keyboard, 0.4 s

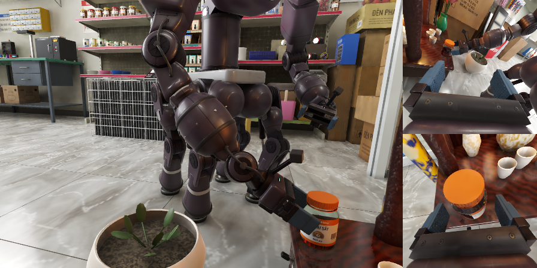R 239 270 473, 84 49 -24, -28 1 -96, 94. L 402 101 805, -58 7 -81, -78 -31 54, 94. Camera 536, 0 20 98, 100 -2 0

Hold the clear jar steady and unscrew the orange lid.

R> d20 f11 s6
